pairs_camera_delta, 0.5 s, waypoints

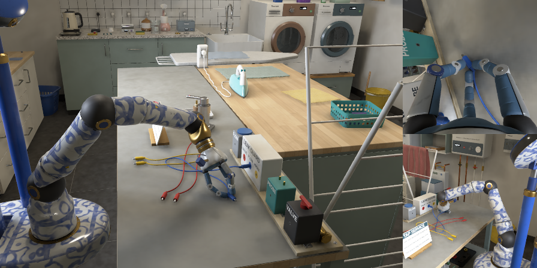R 86 182 1115, 44 88 -18, -47 40 79, 15, tips 0 -18 147, 13 5 146, -13 6 146. Base. Camera 634, 2 -91 -41

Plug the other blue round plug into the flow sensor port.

position x=+1 y=+3 z=+1 rotation rx=+0.1 ry=+0.0 rz=+0.1 grip=-10 thumb thumb_x=+0 thumb_y=-1 thumb_z=+0 index index_x=-16 index_y=-5 index_z=-5 middle middle_x=+24 middle_y=-6 middle_z=-10 | base forward=+0 left=+0 turn_left=+0.0
